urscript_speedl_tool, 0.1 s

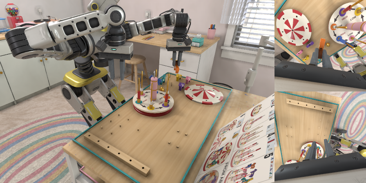R -72 287 617, 0 100 0, -98 0 21, 26. L 200 342 887, 0 100 1, -100 0 -5, 13. Base. Camera 527, 0 50 87, 100 0 0

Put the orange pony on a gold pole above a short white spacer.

speedl(in_tool([0.000, 0.000, 0.000, 0.00, 0.00, 0.00]), a=5) # right
rq_move(194) # right
speedl(in_tool([0.152, 0.112, -0.081, 0.00, 0.02, -0.58]), a=5) # left
rq_move(235) # left
set_base([0.000, 0.000, 0.00])
